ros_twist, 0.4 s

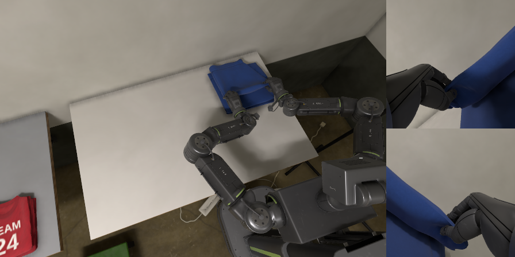R 649 -138 94, 68 4 -73, 73 4 68, 2, tips 14 27 104, 18 42 106, 3 40 107, -11 40 103, -23 40 92. L 629 61 85, 68 3 -73, -73 -3 -68, 0, tips 17 -44 99, 18 -56 107, 3 -50 105, -10 -43 102, -23 -46 92. Base. Camera 108 428 1080, 38 -13 -92, -30 -96 1

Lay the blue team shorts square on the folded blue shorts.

right_twist: {linear: {x: -0.018, y: -0.001, z: -0.021}, angular: {x: -0.01, y: 0.02, z: 0.00}}
right_gripper: {position: 0.000}
right_thumb: {thumb_x: 0.000, thumb_y: 0.000, thumb_z: 0.000}
right_index: {index_x: 0.000, index_y: 0.000, index_z: 0.000}
right_middle: {middle_x: 0.000, middle_y: 0.000, middle_z: 0.000}
right_ring: {ring_x: 0.000, ring_y: 0.000, ring_z: 0.000}
right_little: {little_x: 0.000, little_y: 0.000, little_z: 0.000}
left_twist: {linear: {x: -0.015, y: -0.001, z: -0.019}, angular: {x: 0.01, y: 0.03, z: 0.00}}
left_gripper: {position: 0.000}
left_thumb: {thumb_x: 0.000, thumb_y: 0.000, thumb_z: 0.000}
left_index: {index_x: 0.000, index_y: 0.000, index_z: 0.000}
left_middle: {middle_x: 0.000, middle_y: 0.000, middle_z: 0.000}
left_ring: {ring_x: 0.000, ring_y: 0.000, ring_z: 0.000}
left_little: {little_x: 0.000, little_y: 0.000, little_z: 0.000}
cmd_vel: {linear: {x: 0.000, y: 0.000}, angular: {z: 0.000}}
